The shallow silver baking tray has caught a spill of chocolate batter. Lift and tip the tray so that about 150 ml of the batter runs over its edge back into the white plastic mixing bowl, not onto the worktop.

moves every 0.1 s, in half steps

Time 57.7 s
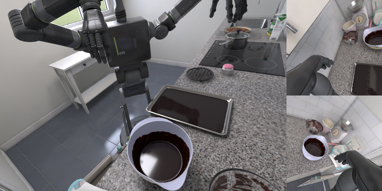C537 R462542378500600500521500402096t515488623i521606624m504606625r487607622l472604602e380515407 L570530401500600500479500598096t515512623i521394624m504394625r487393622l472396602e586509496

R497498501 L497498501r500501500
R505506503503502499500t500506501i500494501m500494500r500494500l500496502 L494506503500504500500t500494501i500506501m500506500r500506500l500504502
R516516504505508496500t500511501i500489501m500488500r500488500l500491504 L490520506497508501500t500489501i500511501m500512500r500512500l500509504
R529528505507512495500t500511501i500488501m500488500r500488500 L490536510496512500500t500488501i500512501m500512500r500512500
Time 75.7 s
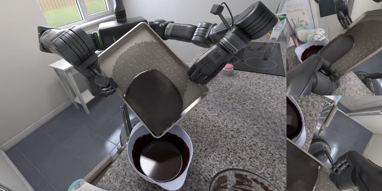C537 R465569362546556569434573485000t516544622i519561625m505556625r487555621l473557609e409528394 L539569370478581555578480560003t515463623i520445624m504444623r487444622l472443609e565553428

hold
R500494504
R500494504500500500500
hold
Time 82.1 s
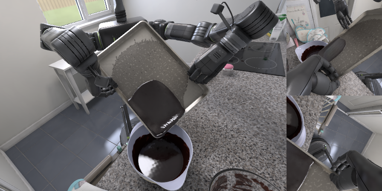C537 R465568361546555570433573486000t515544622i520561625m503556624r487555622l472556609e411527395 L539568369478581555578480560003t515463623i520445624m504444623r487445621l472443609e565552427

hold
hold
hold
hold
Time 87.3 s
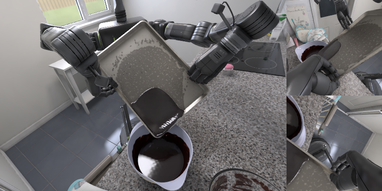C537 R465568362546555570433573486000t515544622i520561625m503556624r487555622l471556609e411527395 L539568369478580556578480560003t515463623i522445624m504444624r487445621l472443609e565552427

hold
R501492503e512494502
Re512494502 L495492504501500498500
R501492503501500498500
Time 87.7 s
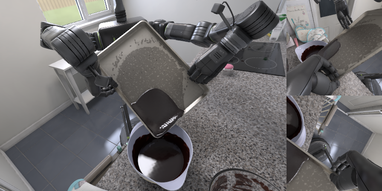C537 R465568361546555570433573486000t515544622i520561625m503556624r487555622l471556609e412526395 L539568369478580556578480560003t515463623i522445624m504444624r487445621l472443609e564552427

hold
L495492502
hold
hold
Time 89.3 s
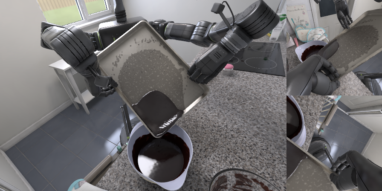C537 R465568361547554570434574487000t515544622i520561625m503556624r487555622l472556610e412526395 L539568369478580556578479560003t515463624i522446623m504444623r487445621l472443609e564551427

Re512496500
hold
R501492503 L495492504502500501500
Ri500484494m502490496l500498499 Lt504473488r501505498
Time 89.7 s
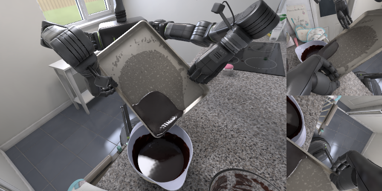C537 R465568361547554570434574487000t515544622i520561625m503556624r487555622l472556610e412525395 L539568369478580556578479559003t515463624i522446623m504444623r487445621l472443609e564551427

L496492503
Re513494501
R501494503500500500500m500491496
R501492503
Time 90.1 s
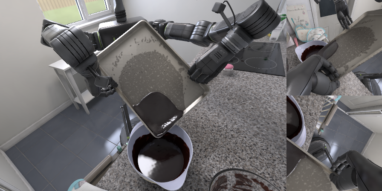C537 R465568361546554570434574487000t516544622i521561625m505556625r487555622l472556609e413525396 L539568369478579557578479559003t515463624i522445623m504444623r487445621l472443609e563551426

R501492503500502500500
L494494503
hold
R500494504500500500500
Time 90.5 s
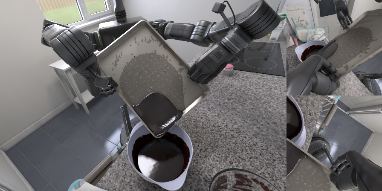C537 R465568361547554570434574488000t516544622i521561625m504556625r487555622l472556609e414525396 L539568369478579557578479559003t515463624i522445623m504444623r487445621l472443609e563551426

hold
hold
hold
hold
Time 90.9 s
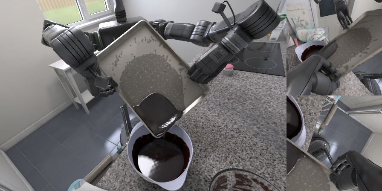C537 R465568361546554571433574488000t516544622i521561625m504556625r487555622l472556609e414525395 L539568369478579557578479559003t515463624i522445623m504444623r487445621l472443609e563551426

hold
hold
hold
Lt505473488
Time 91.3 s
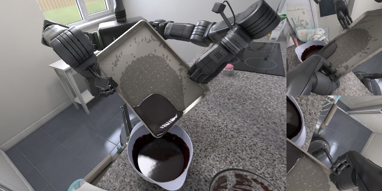C537 R465568361546554571433574488000t516544622i521561625m504556625r487555622l472556609e414525395 L539568369478579557578479559003t515463624i522445623m504444623r487445621l472443609e563551426

hold
hold
hold
hold
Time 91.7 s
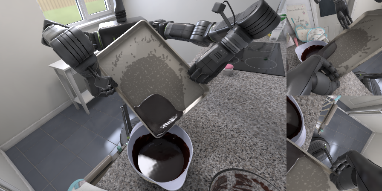C537 R465568361546554571433574488000t516544622i521561625m504556625r487555622l472556609e414525395 L539568369478579557578479559003t515463624i522446623m504444623r487445621l472443609e563551426

R500492504t500520491l501498500
Re512494502 L494492503
hold
R501492503 L496492503
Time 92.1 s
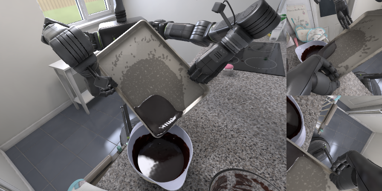C537 R465567361546554571433574488000t516544622i521561625m504556625r487555622l473556610e414524396 L539567369478579557578479559003t515463624i522446623m504444623r487445621l472443609e563551426

hold
L496494503503500499500
Re513496501 L494494503
L494492503
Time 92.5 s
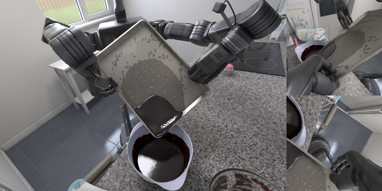C537 R465567361546554571433574488000t516544622i521561625m504556625r487555622l473556610e415524396 L539567368478579558578478559003t515463624i522446623m504444623r487445621l472443609e562550426

R500492504500500500500
hold
hold
hold
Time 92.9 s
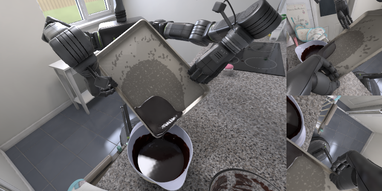C537 R465567361546553571433574488000t516544622i521561625m504556625r487555622l473556610e416523396 L539567368478579558578478559003t515463624i522446623m504444623r487445621l472443609e562550426

hold
hold
hold
hold
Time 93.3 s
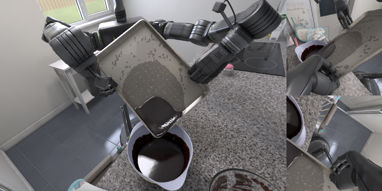C537 R465567361546553571433574488000t516544622i521561625m504556625r487555622l473556610e416523396 L539567368478579558578478559003t515463624i522446623m504444623r487445621l472443609e562550426

hold
hold
hold
hold
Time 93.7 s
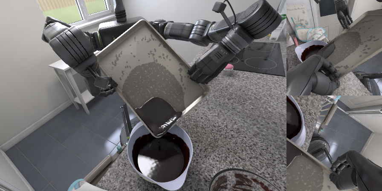C537 R465567361546553571433574488000t516544622i521561625m504556625r487555622l473556610e416523396 L539567368478579558578478559003t515463624i522446623m504444623r487445621l472443609e562550426

hold
R501492503
Re515498502
L495492504t505472487m501504499
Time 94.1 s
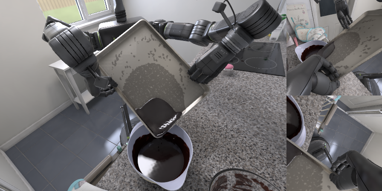C537 R465567361546553571433574488000t516544622i521561625m504556625r487555622l473556610e416523396 L539567368478579558578478559003t515463624i522446623m504444623r487445621l472443609e562550426

R500492504500502500500
hold
Re513498501
R501494503500500500500 L495492504502502501500
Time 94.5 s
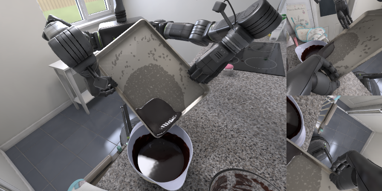C537 R465567361546553571433574489000t516544622i521561625m504556625r487555622l473556610e417523397 L539567368478579558578478559003t515463624i522446623m505444624r487445621l472443609e562550426

L496492503
hold
hold
hold
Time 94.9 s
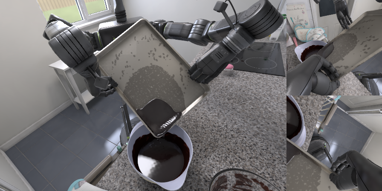C537 R465567360546553571433574488000t516544622i521561625m504556625r487555622l473556610e418522397 L539567368478578558578478559003t515463624i522445623m505444624r487445621l472443609e560549425

hold
hold
hold
hold
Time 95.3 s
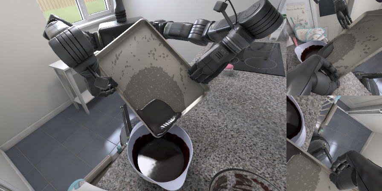C537 R465567360546553571433574488000t516544622i521561625m504556625r487555622l473556610e418522397 L539567368478578558578478558003t515463624i522445623m505444624r487445621l472443609e560549425

hold
hold
hold
hold
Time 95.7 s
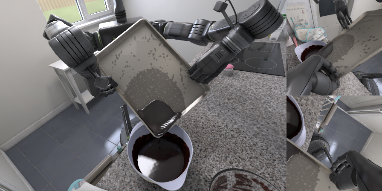C537 R465567360546553571433574488000t516544622i521561625m504556625r487555622l473556610e418522397 L539567368478578558578478559003t515463624i522445623m505444624r487445621l472443609e560549425

hold
hold
hold
hold
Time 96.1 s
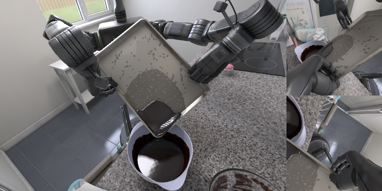C537 R465567360546553571433574488000t516544622i521561625m504556625r487555622l473556610e418522397 L539567368478578558578478559003t515463624i522445623m505444624r487445621l472443609e560549425

hold
hold
hold
hold
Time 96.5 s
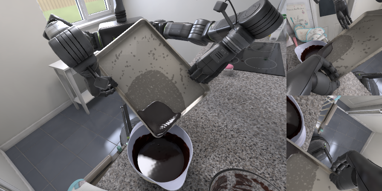C537 R465567360546553571433574488000t516544622i521561625m504556625r487555622l473556610e418522397 L539567368478578558578478558003t515463624i522445623m505444624r487445621l472443609e560549425

hold
hold
Rt501521490r500497498l500499499
hold
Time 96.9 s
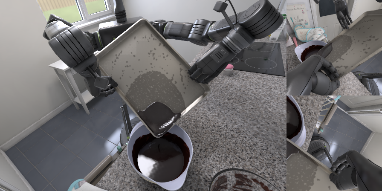C537 R465567360546553571433574488000t516544622i521561625m504556625r487555622l473556609e418522397 L539567368478578558578478558003t515463624i522445623m505444624r487445621l472443609e560549425

hold
hold
Lm500504498r501504499
hold
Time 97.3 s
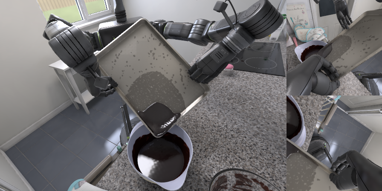C537 R465567360546553571433574488000t516544622i521561625m504556625r486554621l473556609e418522397 L539567368478578558578478559003t515463624i522445623m505444624r488445621l472443609e560549425

hold
hold
hold
hold
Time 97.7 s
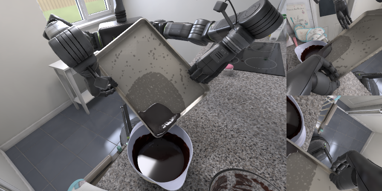C537 R465567360546553571433574489000t516544622i521561625m504556625r486554621l473556609e418522397 L539567368478578558578478559003t516463624i522445623m505445624r488445621l472443609e560549425

hold
hold
hold
hold
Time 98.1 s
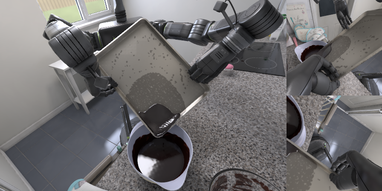C537 R465567360546553571433574489000t516544622i521561625m504556625r486554621l473556609e418522397 L539567368478578558578478559003t516463624i522445623m505445624r488445621l472443609e560549425

hold
hold
hold
hold
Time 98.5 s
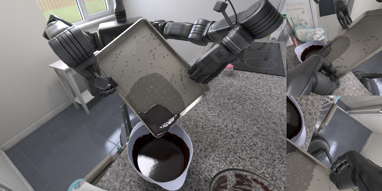C537 R465567360546553571433574489000t516544622i521561625m504556625r486554621l473556609e418522397 L539567368478578558578478559003t516463624i522445623m505445624r488445621l472443609e560549425

hold
hold
hold
hold
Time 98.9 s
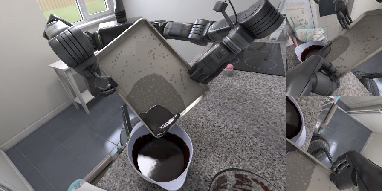C537 R465567360546553571433574489000t516544622i521561625m504556625r486554621l473556609e418522397 L539567368478578558578478559003t516463624i522445623m505445624r488445621l472443609e560549425

hold
hold
hold
hold
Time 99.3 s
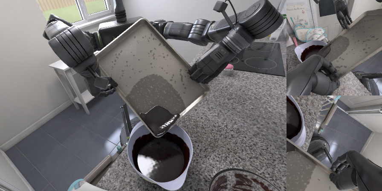C537 R465567360546553571433574489000t516544622i521561625m504556625r486554621l473556609e418522397 L539567368478578558578478559003t516463624i522445623m505445624r488445621l472443609e560549425

hold
hold
hold
hold
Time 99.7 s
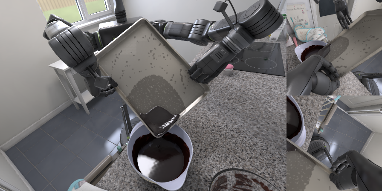C537 R465567360546553571433574489000t516544622i521561625m504556625r486554621l473556609e418522397 L539567368478578558578478559003t516463624i522445623m505445624r488445621l472443609e560549425

hold
hold
hold
hold
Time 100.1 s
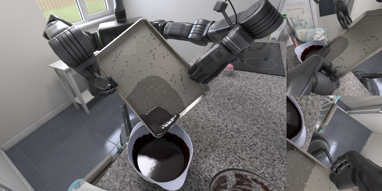C537 R465567360546553571433574489000t516544622i521561625m504556625r486554621l473556609e418522397 L539567368478578558578478559003t516463624i522445623m505445624r488445621l472443609e560549425

hold
hold
hold
hold
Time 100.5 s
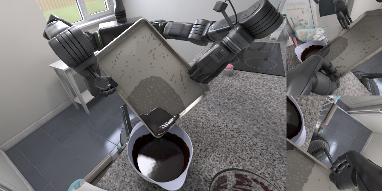C537 R465567360546553571433574489000t516544622i521561625m504556625r486554621l473556609e418522397 L539567368478578558578478559003t516463624i522445623m505445624r488445621l472443609e560549425

hold
hold
hold
hold
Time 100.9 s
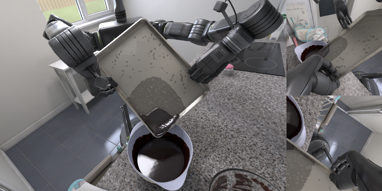C537 R465567360546553571433574488000t516544622i521561625m504556625r486554621l473556609e418522397 L539567368478578558578478559003t516463624i522445623m505445624r488445621l472443609e560549425

hold
hold
hold
hold
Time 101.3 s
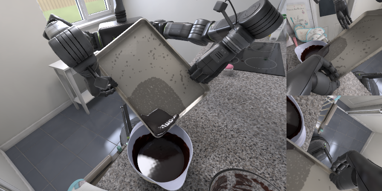C537 R465567360546553571433574488000t516544622i521561625m504556625r486554621l473556609e418522397 L539567368478578558578478559003t516463624i522445623m505445624r488445621l472443609e560549425

hold
hold
Rt500521489i499483493r501497499
hold
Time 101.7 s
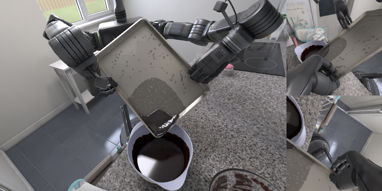C537 R465567360546553571433574488000t516544622i521561625m504556625r487555621l473556609e418522397 L539567368478578558578478559003t516463624i522445623m505445624r488445621l472443609e560549425

hold
hold
hold
hold
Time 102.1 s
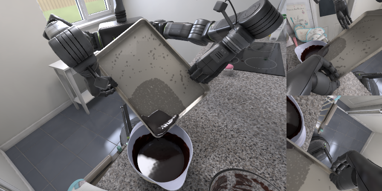C537 R465567360546553571433574488000t516544622i521561625m504556625r487555621l473556609e418522397 L539567368478578558578478559003t516463624i522445623m505444624r488445621l472443609e560549425

hold
hold
hold
hold
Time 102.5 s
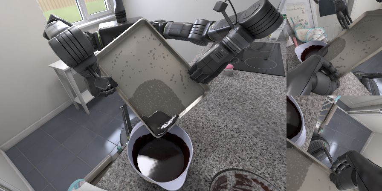C537 R465567360546553571433574488000t516544622i521561625m504556625r487555621l473556609e418522397 L539567368478578558578478559003t516463624i522445623m505445624r488445621l472443609e560549425

hold
hold
hold
hold
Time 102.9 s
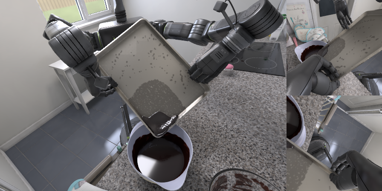C537 R465567360546553571433574488000t516544622i521561625m504556625r487555621l473556609e418522397 L539567368478578558578478559003t516463624i522445623m505445624r488445621l472443609e560549425

hold
hold
hold
hold
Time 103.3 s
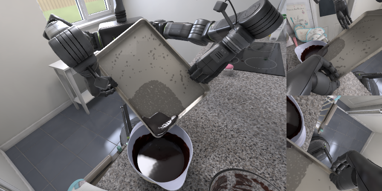C537 R465567360546553571433574488000t516544622i521561625m504556625r487555621l473556609e418522397 L539567368478578558578478559003t516463624i522445623m505445624r488445621l472443609e560549425

hold
Lt505471486i498512495m500504497r501505498
hold
hold
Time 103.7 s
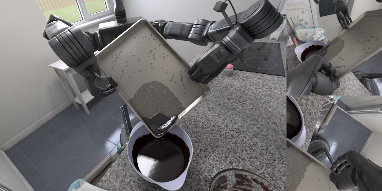C537 R465567360546553571433574488000t516544622i521561625m504556625r487555621l473556609e418522397 L539567368478578558578478558003t515463624i520445624m504444623r488445621l472443609e560549425

hold
hold
hold
hold
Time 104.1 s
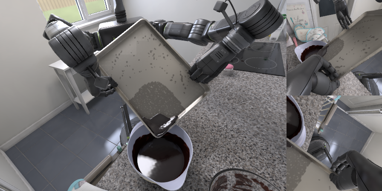C537 R465567360546553571433574488000t516544622i521561625m504556625r487555621l473556609e418522397 L539567368478578558578478558003t515463624i520445624m504444623r488445621l472443609e560549425

hold
hold
hold
hold
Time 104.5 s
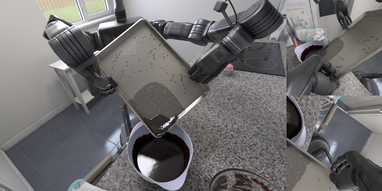C537 R465567360546553571433574488000t516544622i521561625m504556625r487555621l473556609e418522397 L539567368478578558578478558003t515463624i520445624m504444623r488445621l472443609e560549425

hold
hold
hold
hold
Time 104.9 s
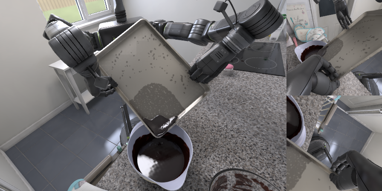C537 R465567360546553571433574488000t516544622i521561625m504556625r487555621l473556609e418522397 L539567368478578558578478558003t515463624i520445624m504444623r488445621l472443609e560549425

hold
hold
hold
hold
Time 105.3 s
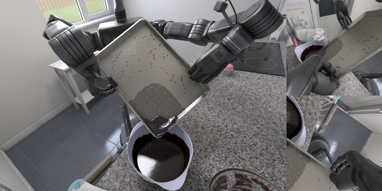C537 R465567360546553571433574488000t516544622i521561625m504556625r487555621l473556609e418522397 L539567368478578558578478558003t515463624i520445624m504444623r488445621l472443609e560549425

hold
hold
hold
hold
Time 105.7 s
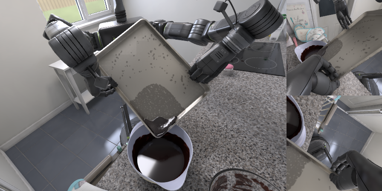C537 R465567360546553571433574488000t516544622i521561625m504556625r487555621l473556609e418522397 L539567368478578558578478558003t515463624i520445624m504444623r488445621l472443609e560549425

Lt504472486i500512495m500504499
L494496506
R498504515491502500500 L494506515491498500500
R498514529480502498500 L493516528480498498500
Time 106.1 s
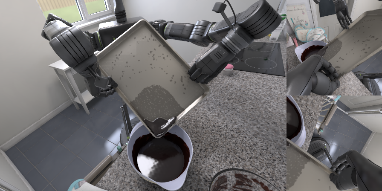C537 R465568361546555569433573487000t516544622i521561625m504556625r487555621l473556609e417521397 L539568369478580556578480559003t515463623i520445624m504444624r488445621l472443609e562550426

R497520542470500497500 L493524542470500497500
R497518551463500498500e417450530 L493524551463500496500e583558573
R497518551458500497500e418464528 L493524551461500497500
R496520544457500495500e422476525 L493524546460500498500
